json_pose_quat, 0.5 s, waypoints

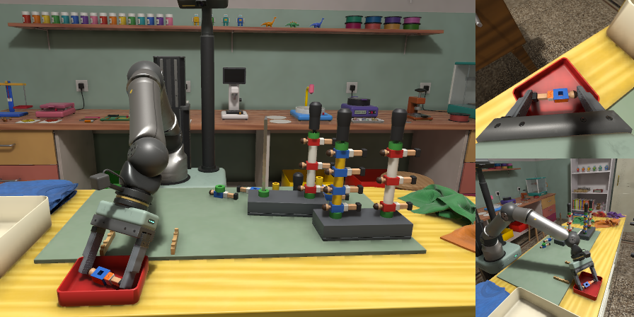R 793 -10 26, 50 -29 -82, -50 -87 0, 88. Base. Camera 1364 186 393, -96 6 -27, 6 100 1
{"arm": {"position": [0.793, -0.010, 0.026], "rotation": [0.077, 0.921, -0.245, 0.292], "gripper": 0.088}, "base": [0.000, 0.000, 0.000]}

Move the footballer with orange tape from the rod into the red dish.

{"arm": {"position": [0.794, -0.010, 0.025], "gripper": 0.103}}
